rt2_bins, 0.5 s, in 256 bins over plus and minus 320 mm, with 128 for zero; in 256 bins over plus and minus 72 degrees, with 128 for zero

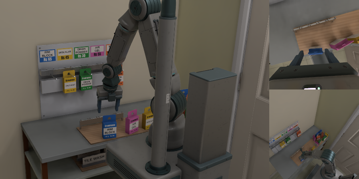R 432 50 154, 25 -7 -97, -26 -96 0, 75. Base. Camera -882 835 818, 76 -54 -34, -57 -82 3

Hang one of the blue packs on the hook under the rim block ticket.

0 125 127 126 128 127 127 82 128 128 128
